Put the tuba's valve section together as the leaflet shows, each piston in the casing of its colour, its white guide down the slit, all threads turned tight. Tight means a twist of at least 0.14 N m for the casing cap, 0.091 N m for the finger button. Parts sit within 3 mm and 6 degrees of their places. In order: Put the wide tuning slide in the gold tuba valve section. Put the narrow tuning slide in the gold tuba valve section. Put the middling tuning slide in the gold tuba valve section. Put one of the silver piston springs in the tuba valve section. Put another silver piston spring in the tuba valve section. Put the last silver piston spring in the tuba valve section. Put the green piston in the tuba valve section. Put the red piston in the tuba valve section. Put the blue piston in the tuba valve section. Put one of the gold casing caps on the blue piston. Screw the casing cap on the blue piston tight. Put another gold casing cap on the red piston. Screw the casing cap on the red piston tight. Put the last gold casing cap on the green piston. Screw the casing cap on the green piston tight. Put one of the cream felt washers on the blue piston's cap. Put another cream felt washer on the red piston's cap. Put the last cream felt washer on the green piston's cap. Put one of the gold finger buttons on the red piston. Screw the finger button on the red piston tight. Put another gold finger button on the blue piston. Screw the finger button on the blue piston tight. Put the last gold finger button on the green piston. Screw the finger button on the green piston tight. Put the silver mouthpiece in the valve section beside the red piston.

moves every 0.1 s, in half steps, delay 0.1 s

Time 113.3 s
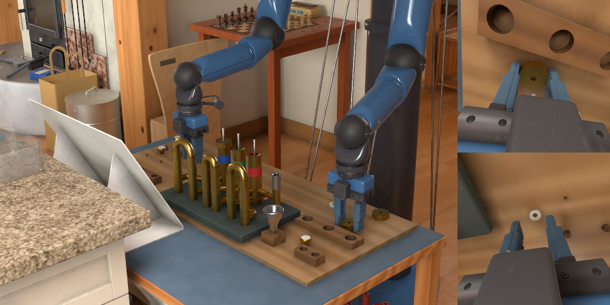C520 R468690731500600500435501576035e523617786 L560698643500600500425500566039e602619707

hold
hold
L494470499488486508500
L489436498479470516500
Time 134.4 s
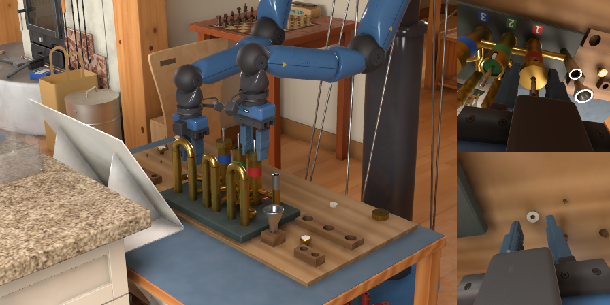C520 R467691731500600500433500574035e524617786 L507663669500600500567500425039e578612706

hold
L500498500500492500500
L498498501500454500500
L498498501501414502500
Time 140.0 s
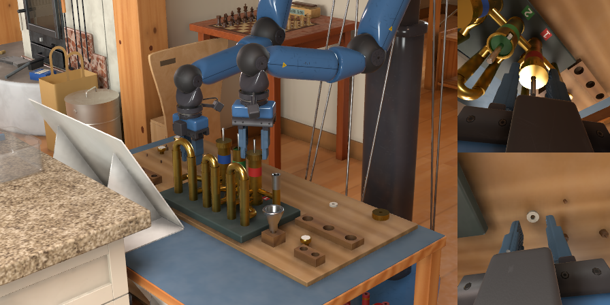C520 R467691731500600500433500574035e524617786 L507663668500600500596500471040e578612705

L503498501500506500500
hold
hold
L503498501500502500510
L503498501500502500504
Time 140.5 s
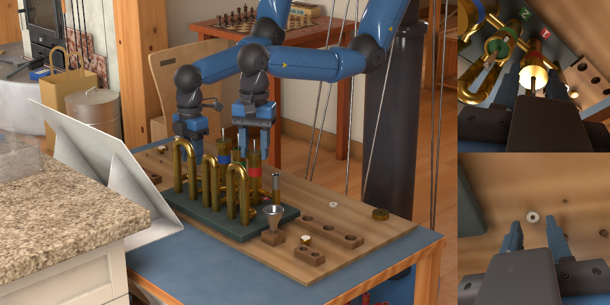C520 R467691731500600500433500574035e524617786 L507663668500600500595500467039e578613705

hold
L500498500
hold
hold
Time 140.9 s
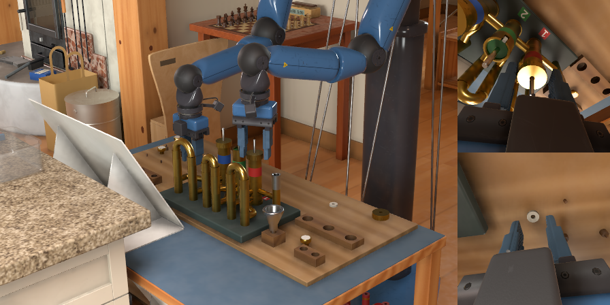C520 R468690731500600500433500574035e524617786 L508663668500600500594500467043e578613706

L500496500
L500476500
L500454500
L504442499500496500500
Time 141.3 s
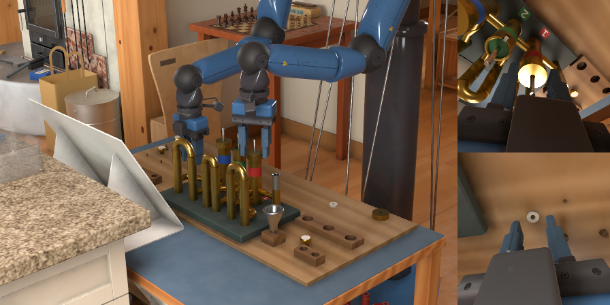C520 R467691731500600500433500574035e524617786 L508661668500600500594500466043e578612705

L515440497498486501513
L553456489498458504500
L590482484499428506500
L605512481502410506500
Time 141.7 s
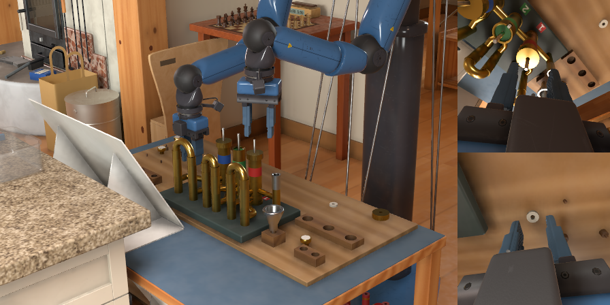C520 R467691731500600500433500574035e524617786 L513649667498600499598502481043e581614706

L604534479502400506500
L595544480502396503500
L586548484504398502500
L579550486504398502500
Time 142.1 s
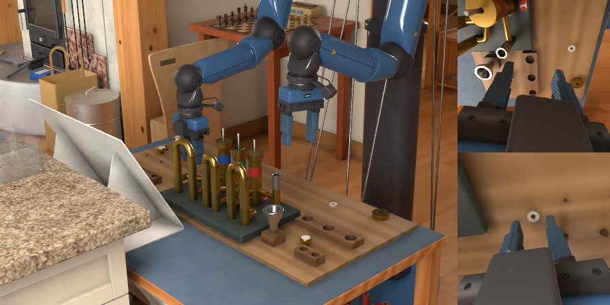C520 R468690731500600500433500574035e524617786 L535654663495600497585506553056e598620712

L577550485504398502500
L577552485504398502500
L578556487503398501500
L580558488504398499500
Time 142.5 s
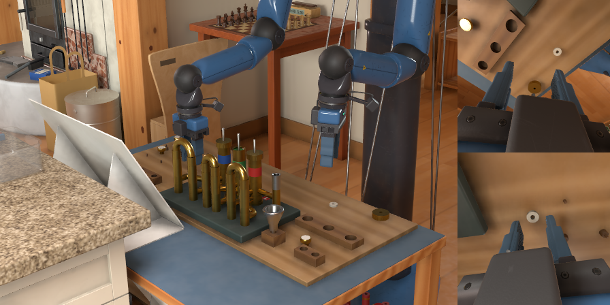C520 R467691731500600500433500574035e524617786 L552666660495600496523505597056e609621720

L581562485506398501500
L582568487504402499500
L580568488505412497500
L563558490505434497500
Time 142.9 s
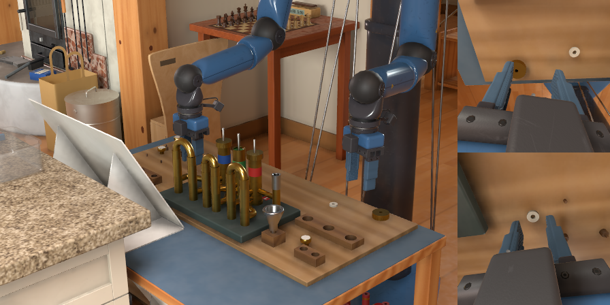C520 R468690731500600500433500574035e524617786 L570680657497600498448501585056e615622726

L541542492503458498500
L519520497502480499500
L506506498
L500500500
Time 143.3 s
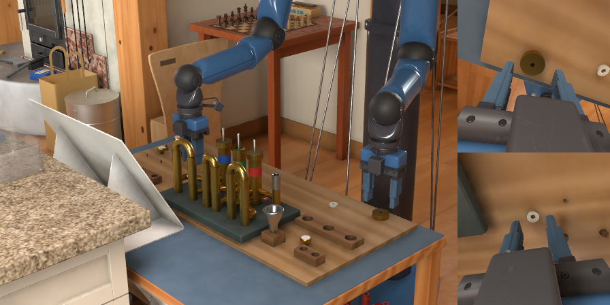C520 R468690731500600500433500574035e524617786 L580690656499600500421499561056e615622727

hold
hold
hold
L502520499
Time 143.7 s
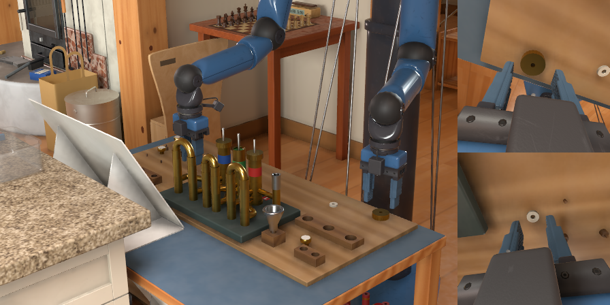C520 R468690731500600500433500574035e524617786 L580690656499600500421499561056e615622727

L501540497
L501538497
L500528500
L501516502
